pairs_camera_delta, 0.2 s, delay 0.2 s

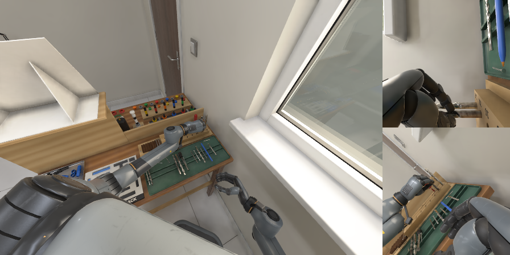R 126 251 592, -95 -8 30, 29 -60 75, 30, tips 17 23 123, 26 70 125, 6 70 124, -15 70 121. L 60 -22 791, 32 -31 90, -92 12 37, 0, tips 17 -36 123, 24 -56 124, 6 -45 63, -14 -43 56. Base. Head 20 48. Camera 666, 0 -67 -74

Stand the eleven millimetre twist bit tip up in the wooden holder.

R: grip=+1 thumb thumb_x=+0 thumb_y=+0 thumb_z=+0 index index_x=+0 index_y=+0 index_z=+0 middle middle_x=+0 middle_y=+0 middle_z=+0 ring ring_x=+0 ring_y=+0 ring_z=+0 | L: position x=+0 y=+4 z=+4 rotation rx=+0.0 ry=+0.0 rz=-0.1 thumb thumb_x=+6 thumb_y=-18 thumb_z=-7 index index_x=-1 index_y=+15 index_z=-7 middle middle_x=+0 middle_y=+0 middle_z=+1 ring ring_x=+0 ring_y=+0 ring_z=+0 | base forward=+0 left=+0 turn_left=+0.0
